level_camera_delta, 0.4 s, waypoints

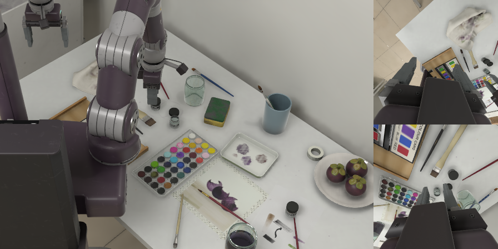R -49 1264 1251, 0 100 0, 6 1 100, 37. L -364 1144 1345, 0 100 0, 100 0 4, 94. Base. Camera 1385, 3 74 67, 100 -4 0

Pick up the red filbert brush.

R500499500500500500500 L500500500500500500500 B498471528
